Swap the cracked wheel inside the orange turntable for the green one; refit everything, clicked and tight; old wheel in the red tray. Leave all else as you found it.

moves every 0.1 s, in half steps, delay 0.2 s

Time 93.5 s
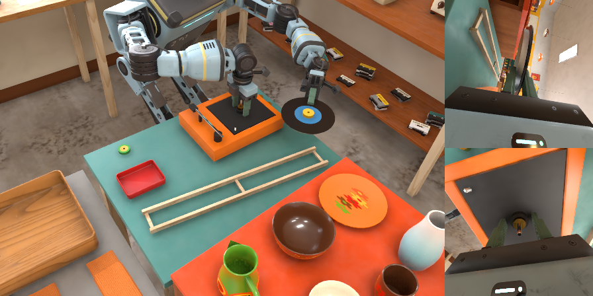C546 R519747530500600500557500418052e443692521 L577731517473502404499400499013e569720643

R500500500500500500460
R500500500500500500490
R498500500500500500490
R498500500500500500490
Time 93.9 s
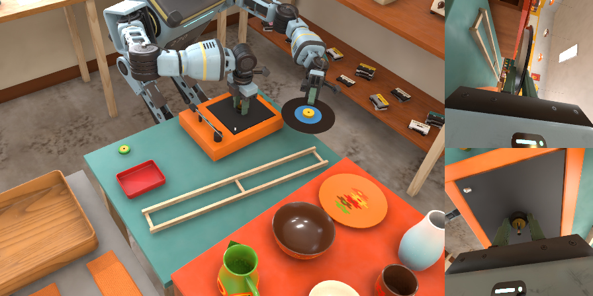C546 R519747530500600500557500418035e443692521 L577731517473502404499400499013e569720643

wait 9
R500480500
R500462500
R500452502
R500452502
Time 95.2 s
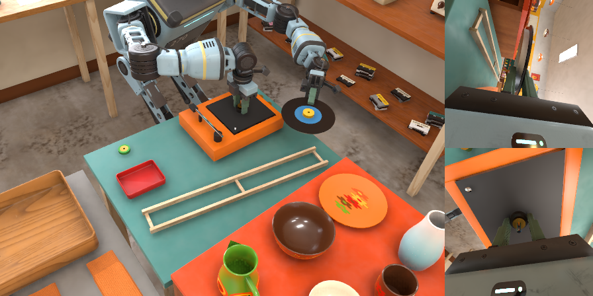C546 R519744530500600500557500418035e443690521 L577731517473502404499400499013e569720643

R500452502
R500454500
R500448500500504500500
R496442500500506500500
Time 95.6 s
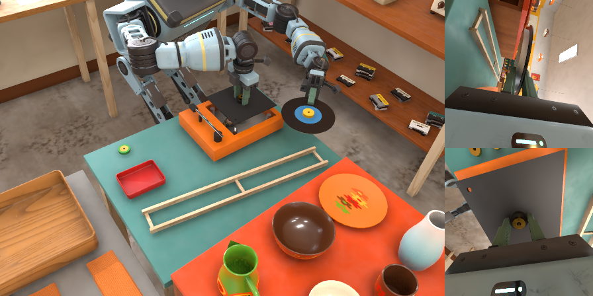C546 R519734530500600500557500418035e444686522 L577731517473502404499400499013e569720643

R492428499500510500500
R485410496500516500500
R475402495500522500500e486452516
R465400492498528500500e478450517
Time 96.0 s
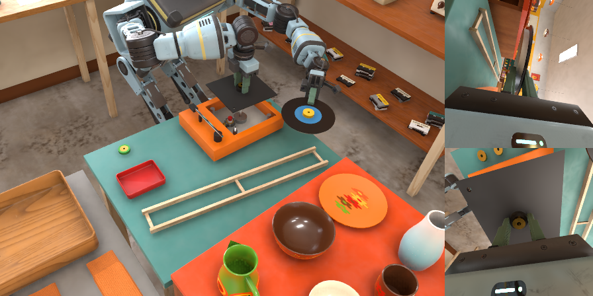C546 R517718530500600500550500413035e443680524 L577731517473502404499400499013e569720643

R452402487498532500500e469456514
R442408487500536500500e463464510
R432418484500540500500e453468507
R421428479500542500500
